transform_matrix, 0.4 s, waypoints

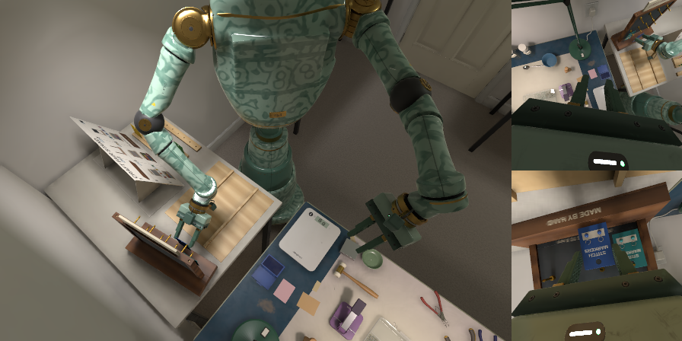R 462 -377 98, 65 -49 -58, 60 80 0, 55. L 643 98 483, 14 -57 -81, -97 -23 0, 30. Base. Camera 817 -158 1156, -50 6 -87, 12 99 0
right matrix: -0.469 0.599 0.649 0.462 0.350 0.801 -0.486 -0.377 -0.811 -0.001 -0.585 0.098; gripper: 0.055
left matrix: 0.186 -0.973 0.136 0.643 -0.787 -0.230 -0.572 0.098 0.588 0.000 -0.809 0.483; gripper: 0.030
base: 0.000 0.000 0.000

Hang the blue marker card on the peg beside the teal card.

right matrix: -0.462 0.599 0.654 0.464 0.352 0.801 -0.484 -0.379 -0.814 0.007 -0.581 0.110; gripper: 0.053
left matrix: 0.186 -0.973 0.135 0.643 -0.787 -0.230 -0.572 0.098 0.588 0.000 -0.809 0.483
